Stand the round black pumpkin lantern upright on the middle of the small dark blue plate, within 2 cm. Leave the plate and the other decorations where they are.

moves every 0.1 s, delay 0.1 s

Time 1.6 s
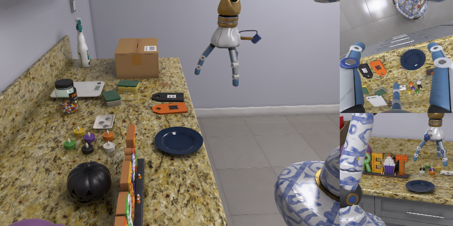C528 R543577463501600500434500425142t500418647i571541647m429541647e607513412

hold
R494500495501497501500t500502500i499499500m501499500
R485500488502492501500t500509503i489493504m511493504
R477500481502488502500t500502500i498499500m502499500
R471500477503485503500t500506502i492495503m508495503
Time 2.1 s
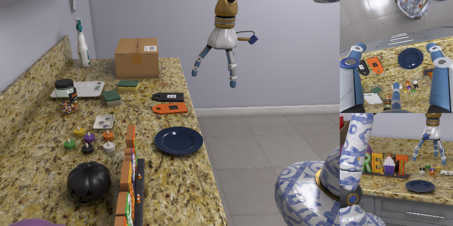C528 R539578459499600501441501419137t500423648i566538648m434538648e606513412

R468499475504483503500t500514503i481490504m519490504
R467499474504482504500t500501500i499500500m501500500
R466499475504482504500t500506501i491495501m509495501
R467499475504483504500t500490496i513507495m487507495
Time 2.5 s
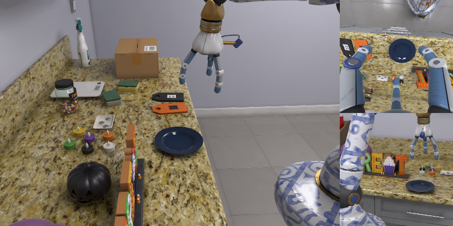C528 R524577448493600506464504407118t500430650i557533651m443533651e603514410

R466499475504483504500
R467499475504483504500
R467499476504483505500
R466499477504482505500
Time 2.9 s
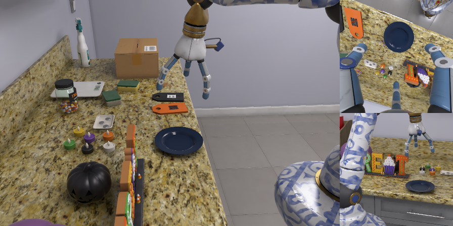C528 R509577437486599510490508401138t500422646i566538647m434538647e597516409

R466499477504482504500
R466499477504483504500
R466500476504483504500
R466500476504483505500
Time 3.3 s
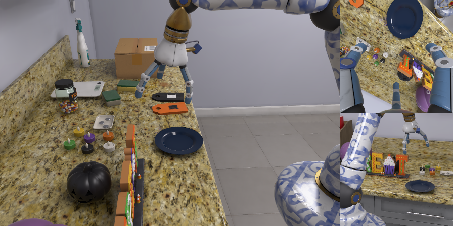C528 R493577426478597511516515402140t500422646i567539647m433539647e589519409

R465500477504483505500
R466500478504483504500
R466502477504483504500
R465503476504483505500
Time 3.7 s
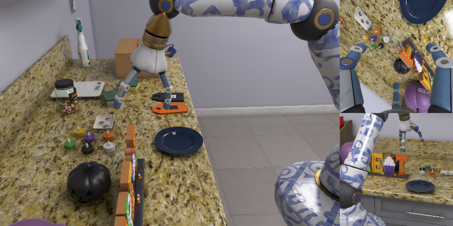C528 R478577416470595509541522411140t500422646i567539647m433539647e579524409

R466504477504483504500
R467505477504483504500
R467508476504483504500
R469511475505483504500
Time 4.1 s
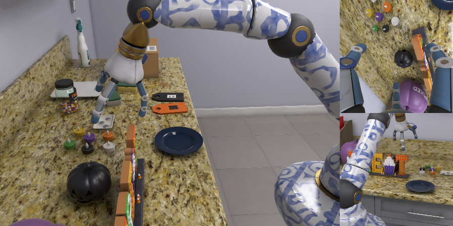C528 R463579405463593506561529426140t500422646i567539647m433539647e568533406

R471516474505483504500
R475520474504483504500
R482523477504484503500
R489526478504484500500
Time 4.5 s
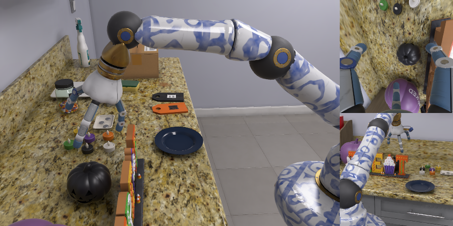C528 R451587393458591502577537447140t500422646i567539647m433539647e557544401

R495526482503486499500
R498522487502489498500
R502517491501492498500
R502512493501495499500
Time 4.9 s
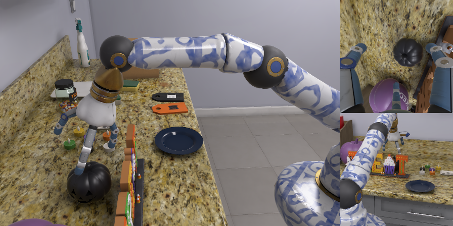C528 R449598386460592498586537465140t500422646i567539647m433539647e554549399

R502506497501497500500
hold
hold
hold
hold
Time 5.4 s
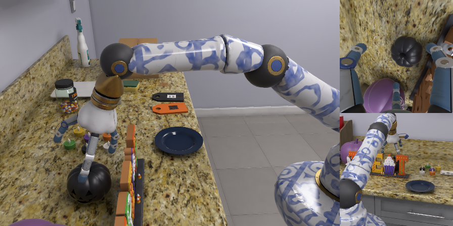C528 R449600384460592497588537469140t500422646i567539647m433539647e554549400

R499511500500500499500t500504500i497498500m503498500
R498524500500500497500t500505502i495497502m505497502
R498531500500500496500t500512503i486492504m514492504
R499533500500500495500t500501501i497499501m503499501
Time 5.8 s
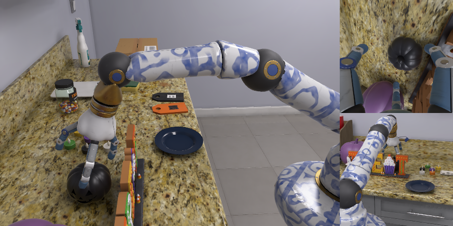C528 R449607384463593497589534469132t500426647i564537647m436537647e553551400

R500529500500500496500t500507501i490495502m510495502
R499524500500500497500t500495498i505503497m495503497
R500518500501500497500t500502498i500500497m500500497
R500512500t500506498i507504497m503498497
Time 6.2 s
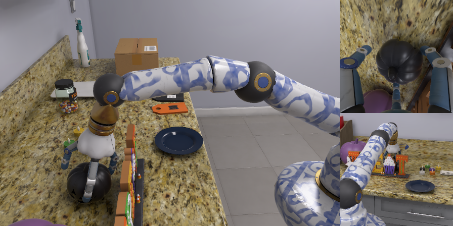C528 R449620384469595497591529469121t500430648i558534648m442534649e549558399

R500505500t500513499i505503499m507496499
Rt500512500m510494500
R500500500t500509500m511494500
Rm500499500
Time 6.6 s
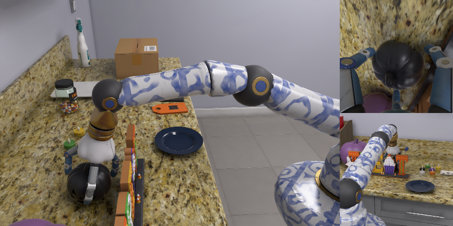C528 R449622384470595498591528469113t500441647i564537647m448530647e548560398

Rt500499501i490494503m508495501
Rt500513501i471483503m525484498
Rt500527497i455474497m542475490
Rt500533495i458476493m541475487
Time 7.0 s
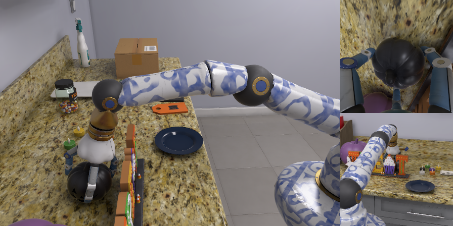C528 R449622384470595498591528469102t500441647i555531649m452528647e548560399

R499498501i460478494m539476488
R497486502499502503500m539475488
R495471503499504507500i460477494
R496458508499505511500m538475488
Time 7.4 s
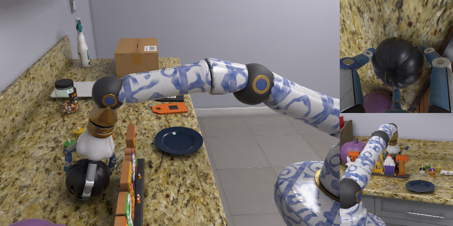C528 R447618385467594498589531467100t500442647i554531649m453528647e549559399

R497451513499505513500
R500449519499506510500
R505452524499506505500i461476494m538475488
R510455529500506502500
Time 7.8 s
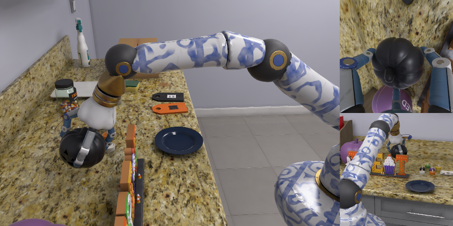C528 R446597392452588500580544459100t500442647i554531649m453527647e556546402

R515460533500506499500
R521467537500506498500i462475494m537474488
R526476539500506497500
R532483539500507497500
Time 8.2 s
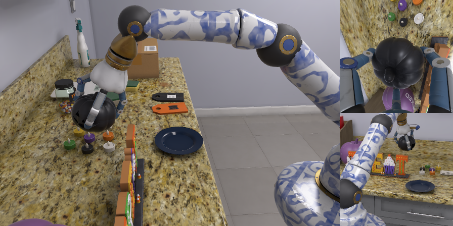C528 R453581407453588504576543452100t500442647i554531649m453527647e562539407

R536491538500507496500
R539501537500506495500
R539509534500506495500i462474494m536473488
R540515530499506495500
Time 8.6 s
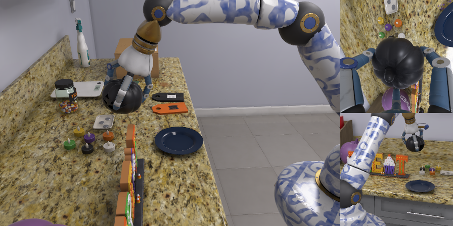C528 R469580424459591509573539444100t500442647i554531649m453527647e575528414

R541521526499506495500
R540525523499506495500
R539529519499507495500i463473493m536473488
R538533516499507495500
